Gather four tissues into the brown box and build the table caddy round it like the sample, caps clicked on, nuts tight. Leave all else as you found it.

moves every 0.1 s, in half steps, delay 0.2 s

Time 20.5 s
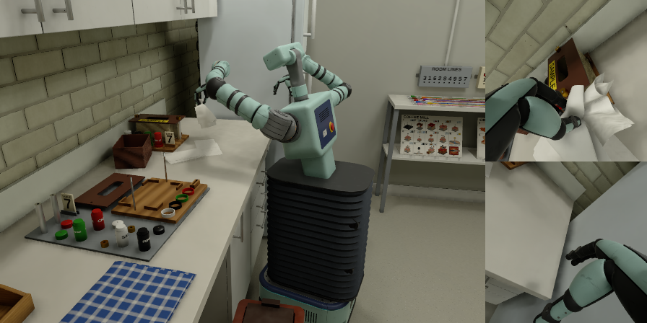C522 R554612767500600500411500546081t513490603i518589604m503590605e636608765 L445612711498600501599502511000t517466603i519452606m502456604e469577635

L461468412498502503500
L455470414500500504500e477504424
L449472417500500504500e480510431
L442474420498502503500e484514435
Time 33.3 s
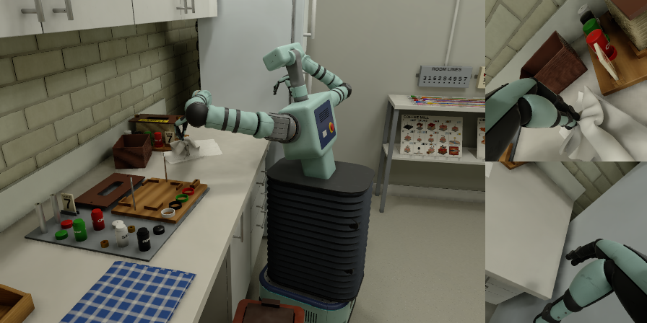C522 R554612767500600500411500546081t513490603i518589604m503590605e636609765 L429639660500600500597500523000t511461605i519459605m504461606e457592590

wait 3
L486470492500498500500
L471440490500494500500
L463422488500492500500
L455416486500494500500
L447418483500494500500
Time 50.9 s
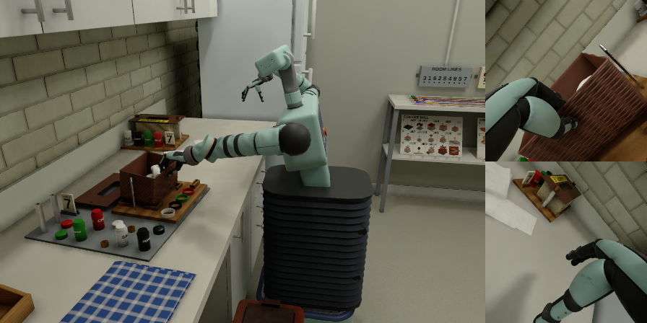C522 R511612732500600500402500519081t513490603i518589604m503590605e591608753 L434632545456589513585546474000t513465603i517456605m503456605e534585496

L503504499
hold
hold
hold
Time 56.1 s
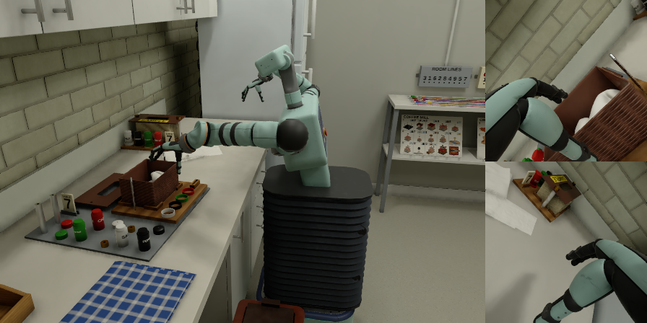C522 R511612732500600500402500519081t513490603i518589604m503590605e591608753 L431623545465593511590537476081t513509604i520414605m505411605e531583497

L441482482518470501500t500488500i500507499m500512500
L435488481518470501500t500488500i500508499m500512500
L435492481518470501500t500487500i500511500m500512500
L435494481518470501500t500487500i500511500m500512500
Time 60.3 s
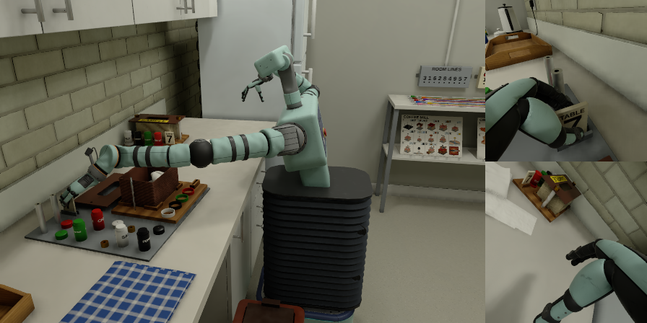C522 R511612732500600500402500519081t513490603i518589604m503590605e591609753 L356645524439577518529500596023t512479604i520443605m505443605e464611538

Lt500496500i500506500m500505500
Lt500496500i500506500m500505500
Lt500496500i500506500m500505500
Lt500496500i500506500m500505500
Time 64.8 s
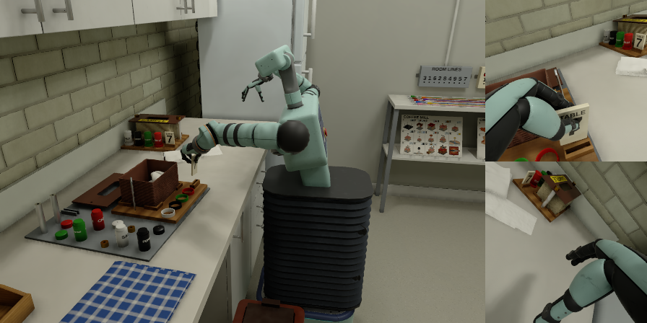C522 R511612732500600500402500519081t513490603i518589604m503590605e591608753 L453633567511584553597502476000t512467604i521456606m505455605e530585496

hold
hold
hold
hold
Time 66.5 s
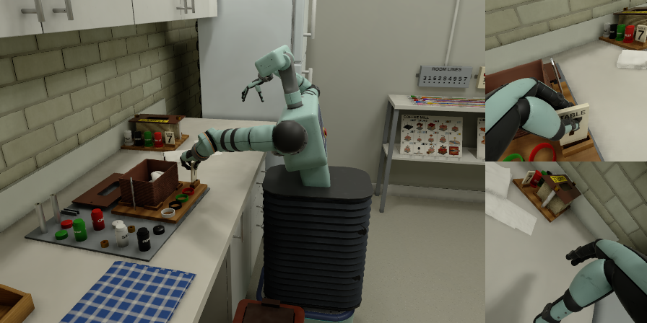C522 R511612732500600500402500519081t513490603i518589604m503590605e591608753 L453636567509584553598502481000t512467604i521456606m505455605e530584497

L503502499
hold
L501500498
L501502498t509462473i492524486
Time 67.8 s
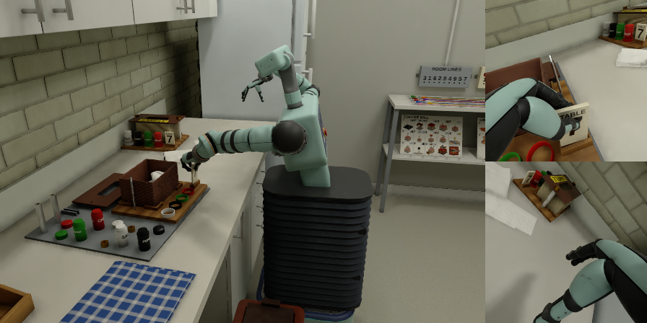C522 R511612732500600500402500519081t513490603i518589604m503590605e591608753 L453638568508584553598503480000t513467604i521456606m505455605e530584497

L501502494514500496500
L498502492514500496500
L498504492511500497500
L501508494508500498500
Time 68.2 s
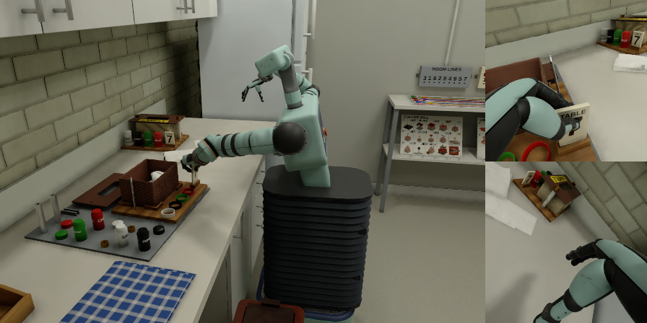C522 R511612732500600500402500519081t513490603i518589604m503590605e591608753 L453638567509579561598504480000t513467604i521456606m505455605e531585496

L502508497
L501508498
L501506498
L501504498
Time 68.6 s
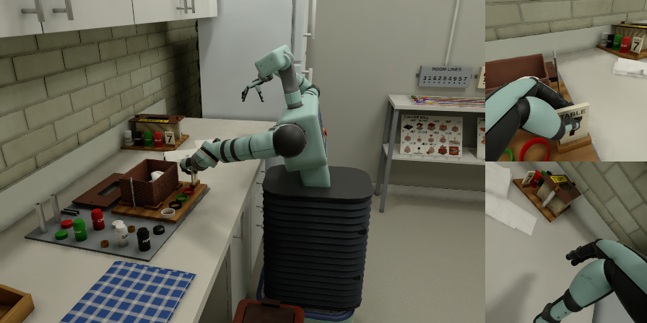C522 R511612732500600500402500519081t513490603i518589604m503590605e591608753 L453640566510576564598503480000t513467604i521456606m505455605e530586496

Lt507462474m498520487
hold
hold
Lt503478490i496513494m499511494
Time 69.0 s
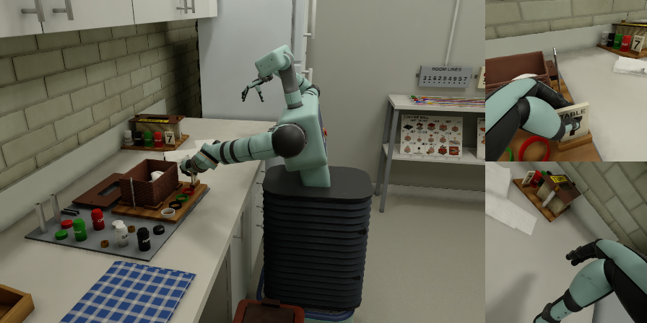C522 R511612732500600500402500519081t513490603i518589604m503590605e591608753 L453641566510576564598503480000t513467604i521456606m505455605e530587496

Lt501500500i500501500m500501500
Lt500501500i500499500m500499500
Lt500501500i499498500m500498500
Lt500501499i500498499m500498499
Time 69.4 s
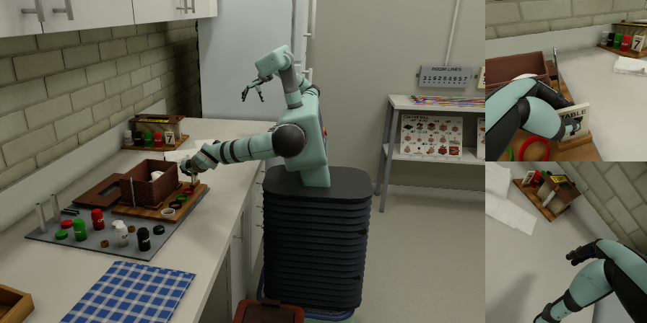C522 R511612732500600500402500519081t513490603i518589604m503590605e591608753 L453641566510576564598503480003t513470604i522455606m506454606e530587496

Lt500502499i500497499m500498499
Lt500506500i500492499m499494500
Li499493500
Lt500502501
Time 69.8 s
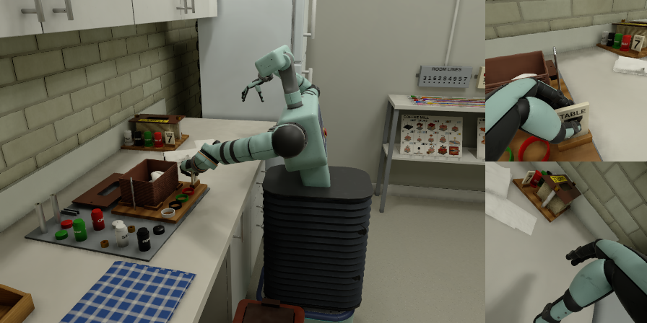C522 R511612732500600500402500519081t513490603i518589604m503590605e591608753 L453642566510576564598503480009t513472604i521451605m506451605e530587496

Li499499500m500499500
Lt500502500i499498500m500497500
hold
Li500498500
hold
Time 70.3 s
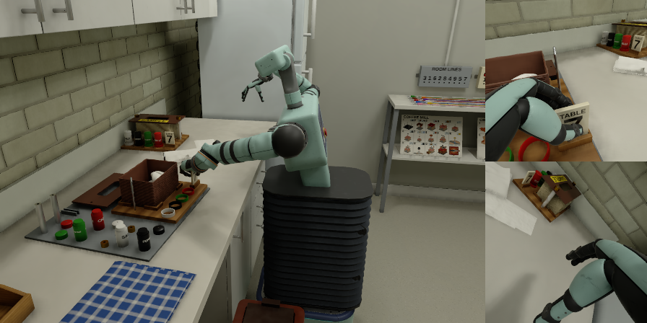C522 R511612732500600500402500519081t513490603i518589604m503590605e591608753 L453642566510576564598503480018t513476604i520446605m505446605e530587496

L503484499
L503460499
L502442501
L502432501
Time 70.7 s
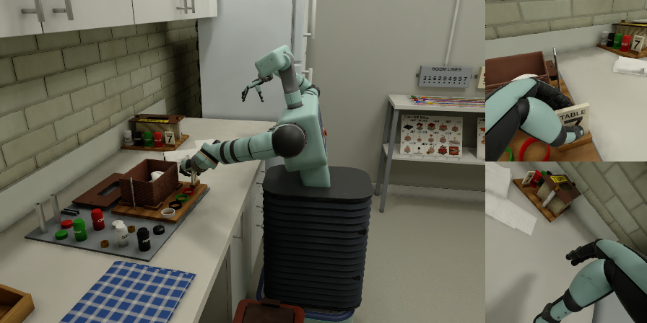C522 R511612732500600500402500519081t513490603i518589604m503590605e591608753 L453639566510576564598503480020t513477604i520444605m505444605e531586496

L502426501
L502424501e508504498
L503428499
L501430498
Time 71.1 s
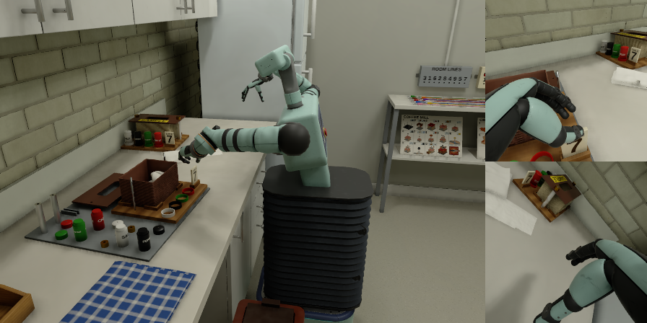C522 R511612732500600500402500519081t513490603i518589604m503590605e591608753 L453624567510576564598503480020t513477604i520444605m505444605e534585496

L503448499
L502474501
hold
hold
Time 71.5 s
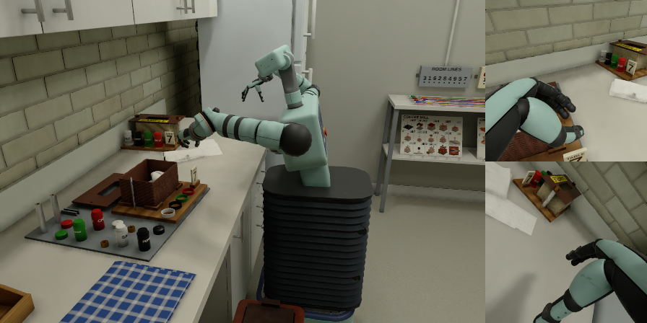C522 R511612732500600500402500519081t513490603i518589604m503590605e591608753 L453612566510576564598503480020t513477604i520444605m505444605e535585496

hold
B500504498
B500516491
B500532481
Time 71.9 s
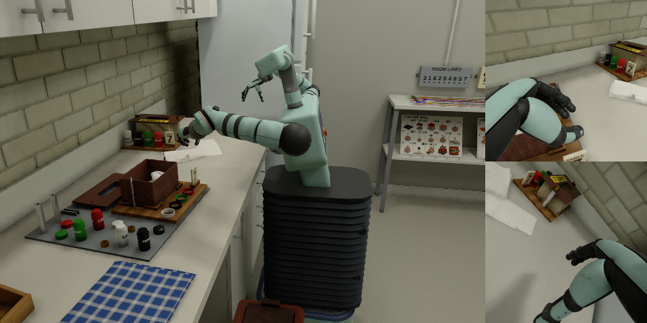C522 R512612732500600500402500519081t513490603i518589604m503590605e591608753 L452612567510576564598503480020t513477604i520444605m505444605e534585496

B500544474
B500548472
L501500491 B501544475
B501533481
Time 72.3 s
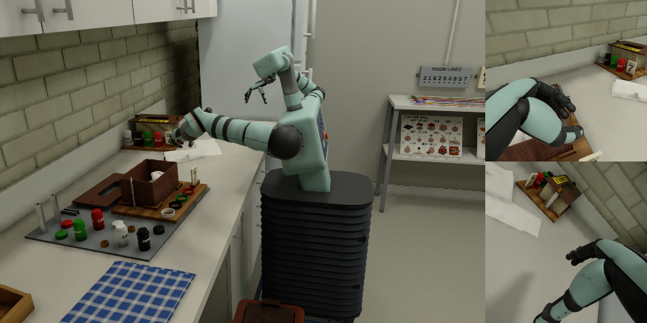C522 R516612717500600500404500526081t513490603i518589604m503590605e596608734 L445612557515576564596503473020t513477604i520444605m505444605e522585482

B500516490
hold
hold
hold
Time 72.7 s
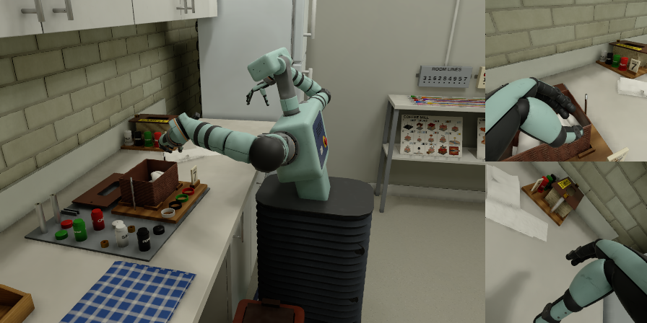C522 R517612711500600500405500530081t513490603i518589604m503590605e599609724 L441612553517576563595503470020t513477604i520444605m505444605e515585475

hold
hold
hold
hold
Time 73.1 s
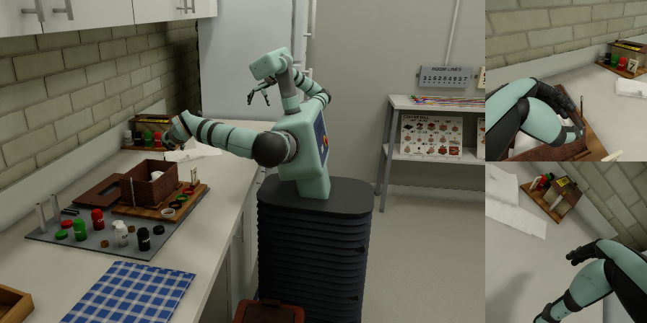C522 R518612712500600500405500530081t513490603i518589604m503590605e599608725 L441612554517576563595503470020t513477604i520444605m505444605e515585475

hold
L473496487492494502500t500505500i500495500m500496500
L440496472485488503500m500495500
L422496464482484503500
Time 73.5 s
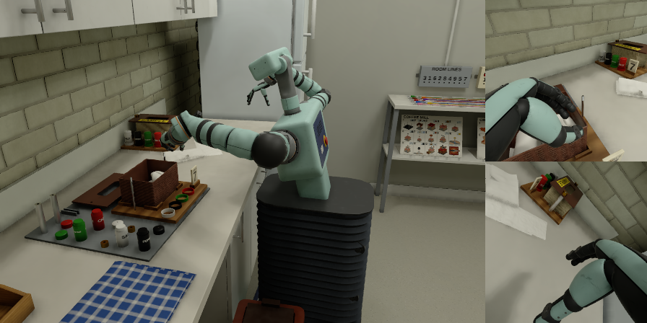C522 R518612712500600500405500530081t513490603i518589604m503590605e599608725 L439612553516578561596503472022t513478604i520443605m505443605e514585475

L413496459481484505500
L411496458481484505500
L412496460481484505500
L410496459481484505500
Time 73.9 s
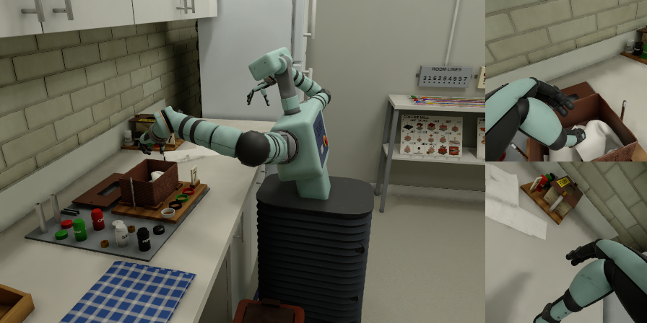C522 R518612712500600500405500530081t513490603i518589604m503590605e599608725 L420612544508586551598502482030t513482604i520439605m505439605e502585478

L410496459481484505500
L410496457481484505500
L409496458480484507500
L410496459480484507500
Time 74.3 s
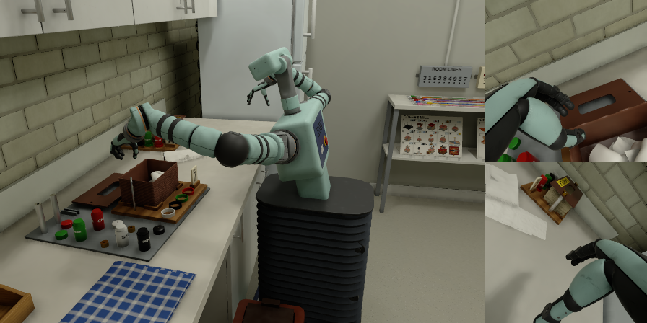C522 R518612712500600500405500530081t513490603i518589604m503590605e599608725 L399612534501592539600502493030t513482604i520439605m505439605e488587483

L410496459480484507500
L410496459478484506500e434506554
L410500459479482504500e432500565
L412508460480482507500
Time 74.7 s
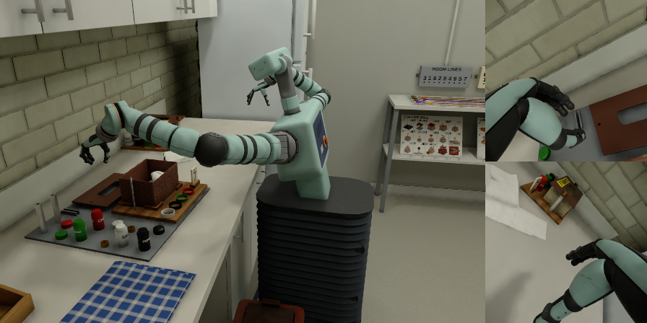C522 R518612712500600500405500530081t513490603i518589604m503590605e599609725 L379612525494597525600505503030t513482604i520439605m505439605e473590493

L414520461480484507500
L419540464480484507500
L430554469480484507500
L449554477478484506500
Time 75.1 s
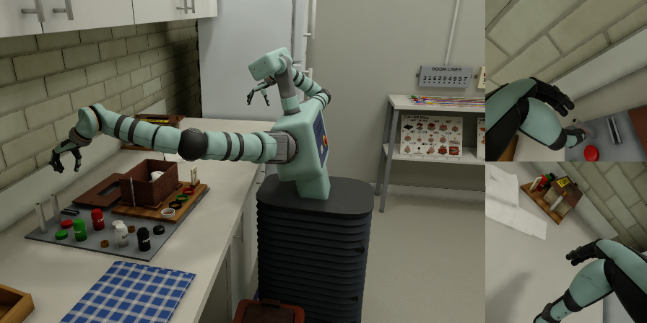C522 R518612712500600500405500530081t513490603i518589604m503590605e599609725 L359617516490599511599509515030t513482604i520439605m505439605e459593509

L467546485479486504500
L486524492486492504500
hold
L503498499499498502500
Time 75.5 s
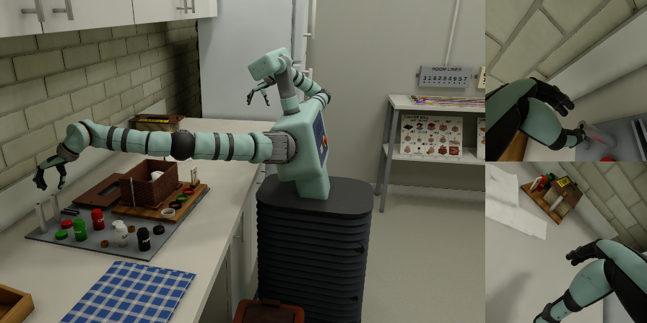C522 R517612712500600500405500530081t513490603i518589604m503590605e599609725 L351627512487599497597513522030t513482604i520439605m505439605e452597521

hold
hold
hold
hold
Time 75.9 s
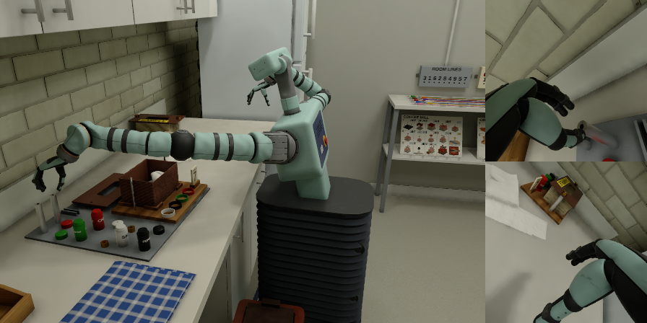C522 R518612712500600500405500530081t513490603i518589604m503590605e599609725 L351628512487599497596514523030t513482604i520439605m505439605e452597522

L507496500
hold
hold
hold
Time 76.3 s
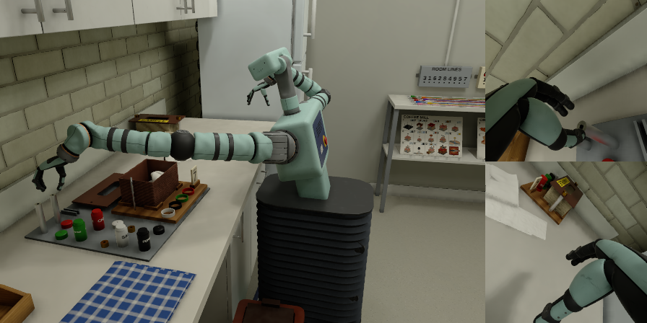C522 R518612712500600500405500530081t513490603i518589604m503590605e599609725 L351627512487599496596514523030t513482604i520439605m505439605e453597521

L505518499
L505536496
L505542496
L504538498
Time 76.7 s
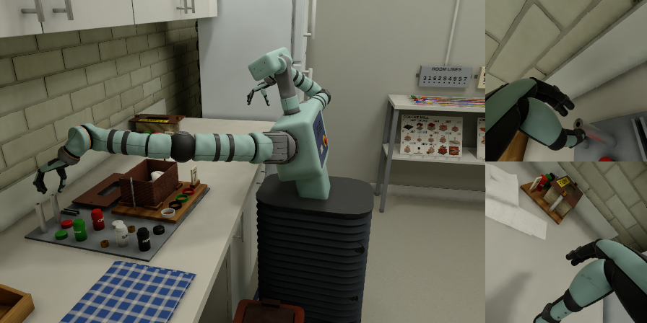C522 R518612712500600500405500530081t513490603i518589604m503590605e599609725 L351632511487599496596514523030t513482604i520439605m505439605e453599518

L504522500
L504504500
hold
L504496500t500498500i500502500m500503500
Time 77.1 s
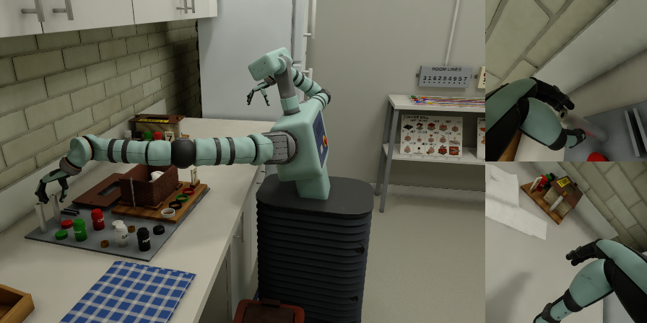C522 R518612712500600500405500530081t513490603i518589604m503590605e599609725 L351638511487599496596514523030t513482604i520439605m505439605e454602517

Lt500496500i500505500m500505500
Lm500505500
Lt500496500i500505500m500505500
Li500505500m500505500
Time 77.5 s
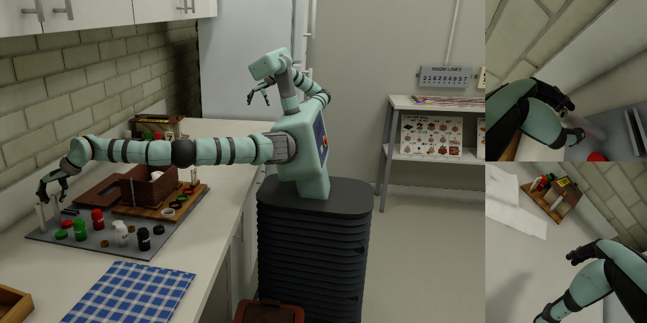C522 R518612712500600500405500530081t513490603i518589604m503590605e599609725 L351638511487599497596514523023t513479604i520443605m505443605e454602517

Lt499497500i500505500m500505500
Lt499497500i500505500m500505500
Lt500497500i500505500m500505500
Lt500497500i500505500m500505500
